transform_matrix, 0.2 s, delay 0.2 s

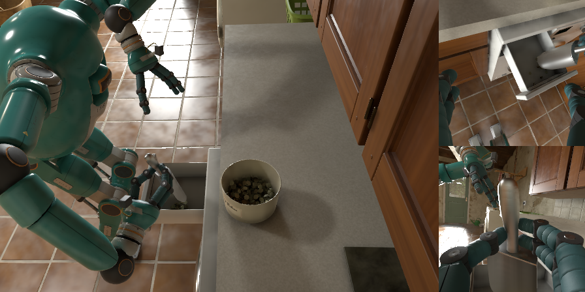R 398 -391 35, 27 94 23, 94 -31 16, 10, tips 0 -13 145, 12 14 146, -12 14 146. L 388 -168 87, 43 -41 -81, -45 -87 20, 126, tips 0 75 145, 12 -74 147, -12 -74 147. Camera 595 -953 677, -5 71 -70, 100 3 -5
right matrix: -0.221 0.938 0.266 0.398 -0.177 -0.307 0.935 -0.391 0.959 0.160 0.234 0.035; gripper: 0.010; thumb: 0.000 -0.013 0.145; index: 0.012 0.014 0.146; middle: -0.012 0.014 0.146
left matrix: 0.786 -0.447 0.428 0.388 -0.273 -0.871 -0.409 -0.168 0.555 0.204 -0.806 0.087; gripper: 0.126; thumb: 0.000 0.075 0.145; index: 0.012 -0.074 0.147; middle: -0.012 -0.074 0.147

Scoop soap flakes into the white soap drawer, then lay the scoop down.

right matrix: -0.192 0.952 0.236 0.393 -0.162 -0.268 0.950 -0.393 0.968 0.144 0.206 0.030; gripper: 0.000; thumb: 0.000 0.016 0.128; index: 0.012 -0.012 0.133; middle: -0.012 -0.012 0.133
left matrix: 0.786 -0.447 0.427 0.388 -0.273 -0.871 -0.409 -0.168 0.555 0.205 -0.806 0.087
